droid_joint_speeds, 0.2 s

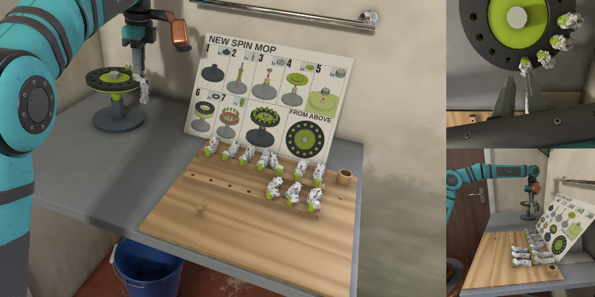R joints -10 22 67 2 91 91, 861 153 187, -1 4 -100, 99 16 0, 17. Camera 53 -305 545, 80 20 -56, 28 -96 7

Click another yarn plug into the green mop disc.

[0.24, -0.24, 0.38, -0.07, -0.14, -0.78, 0.85]
